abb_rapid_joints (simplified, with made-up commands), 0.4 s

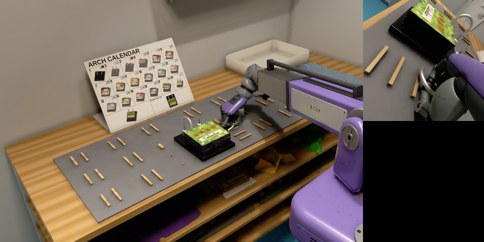R joints 25 77 210 38 -89 -109, 670 -163 1, 1 4 -100, 19 98 4, 0, tips 17 43 102, 20 51 101, 6 32 76, -8 29 70, -16 31 60. Torso joints 687. Base. Camera -208 730 785, 69 -51 -51, -62 -78 -6
MoveAbsJ [24.9,77.4,210.0,38.2,-88.7,-108.6], v10, fine, tool0;
g_MoveTo 0.0;
Set_thumb [17.3,42.8,102.2];
Set_index [20.3,50.8,101.4];
Set_middle [6.5,32.4,76.1];
Set_ring [-8.2,28.7,69.7];
Set_little [-16.3,30.6,60.1];
Set_torso [687.3];
Set_base [0.0,0.0,0.0];

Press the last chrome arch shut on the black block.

MoveAbsJ [25.0,78.9,206.0,38.2,-90.0,-107.7], v50, fine, tool0;
Set_thumb [19.2,54.8,95.2];
Set_index [22.3,40.8,93.5];
Set_middle [6.7,32.2,70.9];
Set_ring [-8.1,28.4,64.7];
Set_little [-16.2,30.6,57.0];
Set_base [0.0,-0.2,0.0];
